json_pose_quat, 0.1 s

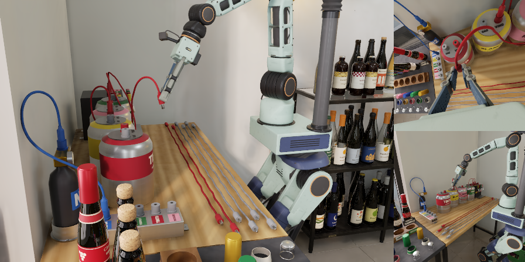R 503 185 317, 47 20 -86, 4 -98 -20, 16. Base. Camera 671 1325 551, -22 -93 -29, -97 23 0
{"arm": {"position": [0.503, 0.185, 0.317], "rotation": [0.103, -0.964, 0.007, -0.246], "gripper": 0.016}, "base": [0.000, 0.000, 0.000]}

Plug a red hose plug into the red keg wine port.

{"arm": {"position": [0.537, 0.186, 0.324], "rotation": [0.061, -0.951, -0.037, -0.300], "gripper": 0.000}}
